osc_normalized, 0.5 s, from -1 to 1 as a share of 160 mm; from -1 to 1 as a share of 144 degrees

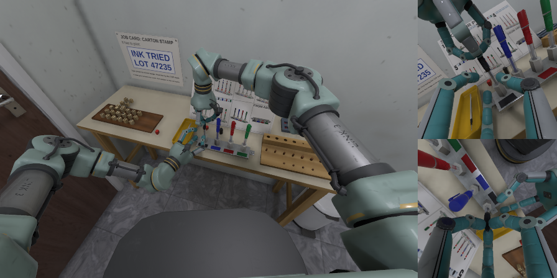R 609 -9 130, -1 0 -100, -7 100 0, 9, tips 0 -12 132, 12 4 133, -10 8 132. L 575 22 83, 82 -57 0, -57 -82 0, 36, tips 0 26 147, 22 -13 147, -22 -13 147. Base. Camera 106 -3 593, 66 -3 -75, -5 -100 0

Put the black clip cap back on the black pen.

[0.025, -0.039, 0.196, 0.003, -0.003, 0.014, 0.71, 0.000, -0.036, 0.000, 0.024, 0.027, 0.001, -0.031, 0.010, 0.001, 0.000, 0.000, 0.000, 0.000, 0.000, 0.000, 0.50, 0.000, 0.000, 0.000, 0.000, 0.000, 0.000, 0.000, 0.000, 0.000, 0.000, 0.000, 0.000]
